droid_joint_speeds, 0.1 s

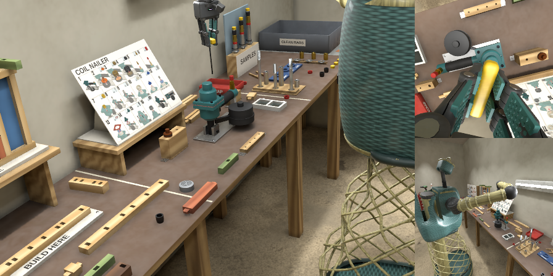R joints 115 49 78 107 108 91 -82, 699 -208 384, 0 0 -100, 65 76 0, 17. Torso joints 654. Base. Camera 13 1521 845, 35 -84 -42, -93 -35 -9

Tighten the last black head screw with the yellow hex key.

[-0.17, 0.10, 0.15, 0.12, -0.12, 0.02, -1.65, 1.00, 0.001, 0.000, 0.000, 0.00]
